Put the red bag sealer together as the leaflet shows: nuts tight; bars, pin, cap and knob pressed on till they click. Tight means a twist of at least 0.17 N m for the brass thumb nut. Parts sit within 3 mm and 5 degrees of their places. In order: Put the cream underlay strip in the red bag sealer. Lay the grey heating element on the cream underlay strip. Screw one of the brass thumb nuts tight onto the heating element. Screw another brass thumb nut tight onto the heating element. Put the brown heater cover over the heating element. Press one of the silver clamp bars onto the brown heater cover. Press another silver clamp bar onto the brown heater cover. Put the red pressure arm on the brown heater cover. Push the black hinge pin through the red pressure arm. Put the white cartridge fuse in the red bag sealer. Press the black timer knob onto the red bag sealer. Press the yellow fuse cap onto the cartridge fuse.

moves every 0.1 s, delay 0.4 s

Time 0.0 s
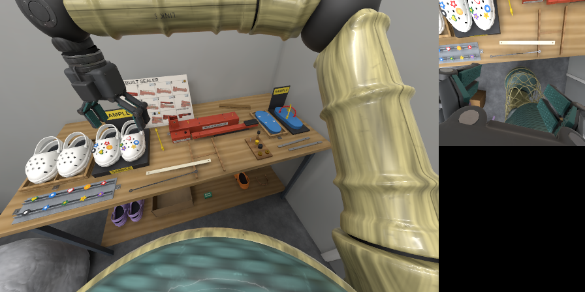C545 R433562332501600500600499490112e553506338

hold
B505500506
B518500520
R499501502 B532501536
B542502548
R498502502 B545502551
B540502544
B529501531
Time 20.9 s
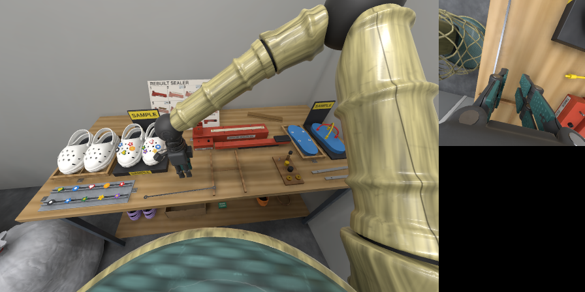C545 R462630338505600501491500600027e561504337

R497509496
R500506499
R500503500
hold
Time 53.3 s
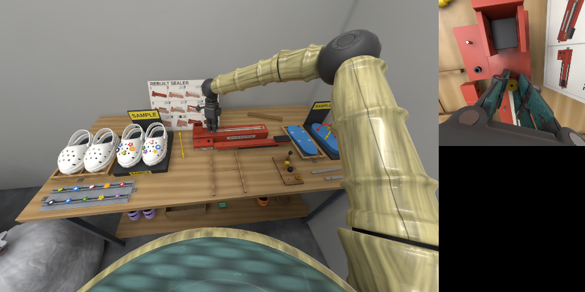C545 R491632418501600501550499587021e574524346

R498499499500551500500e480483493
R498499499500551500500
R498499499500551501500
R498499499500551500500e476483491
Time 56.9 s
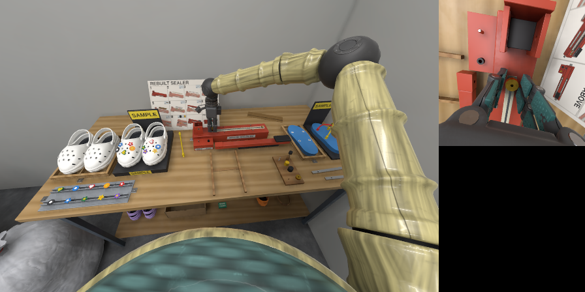C545 R491632418500600501486499599031e580532348

R500500500500450500500e507514503
R499500500500449500500
R500501500500449500500e506513502
R499500500500449500500e506514502
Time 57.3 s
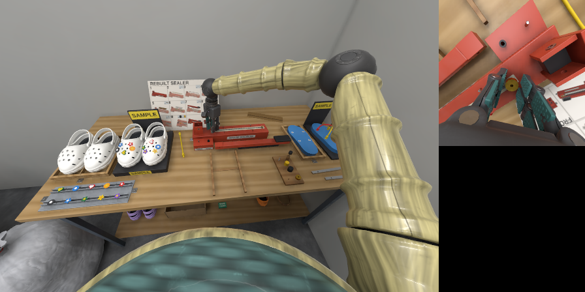C545 R491632417500600501420500560031e584538349

R500500500500451499500
R500500499500461499500e504508501
R500499499500473500500
R500500500500486500500
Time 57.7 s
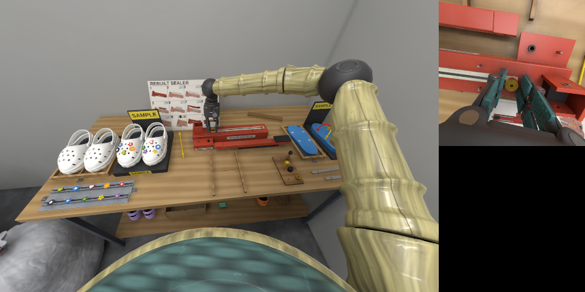C545 R491632418500600501401500487031e587544350

hold
hold
hold
R500499500500522500486e499496499
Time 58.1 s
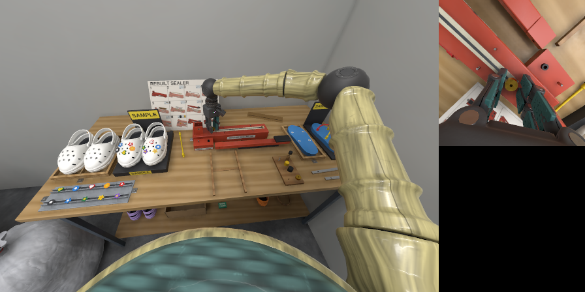C545 R491632418500600501420500439031e588546351

R500499500500543501500
R499499500500550501500e496489498
R499499499500551500500e496490498
R499499499500551500500
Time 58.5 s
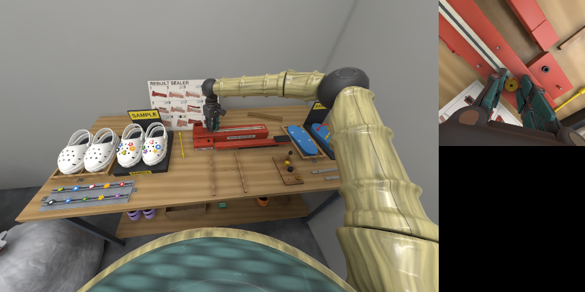C545 R491632418500600501421501439031e588546351

R500499499500551500500e494487498
R499499499500551501500
R499499499500551501500e494486497
R499499499500551500500
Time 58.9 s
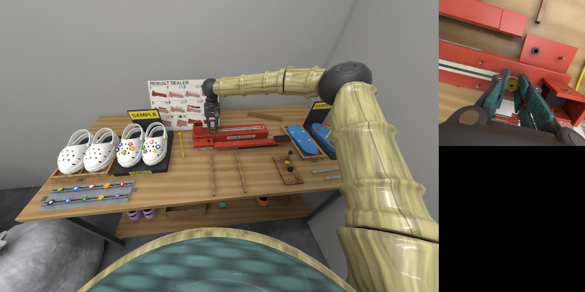C545 R491632418500600501401500515021e585540350

R499499499500551500500e492486497
R499499499500551500500
R499499499500550500500e490485496
R499499499500551500500
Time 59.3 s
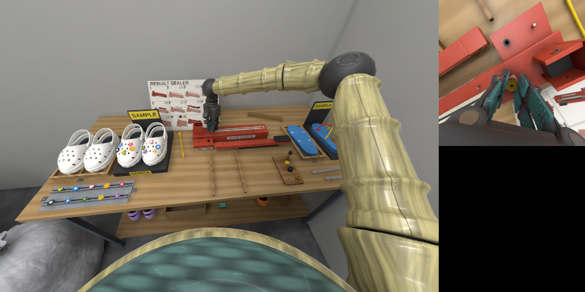C545 R491632418500600501440499580021e582535349

R499499499500551501500e489483495
R499499499500551501500e489484495
R499499499500551500500
R499499499500550500500e484483495
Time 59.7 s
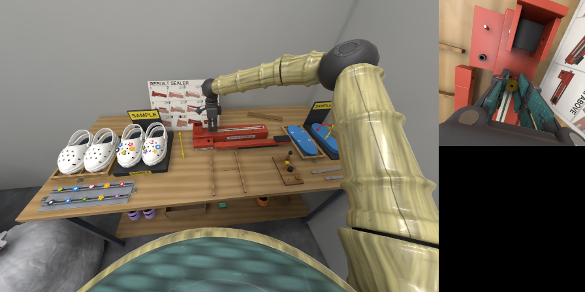C545 R491632418500600501513499599021e577528347

R499499499500551500500
R499499499500551501500e482483494
R498499499500551501500
R498499499500551500500e479483493
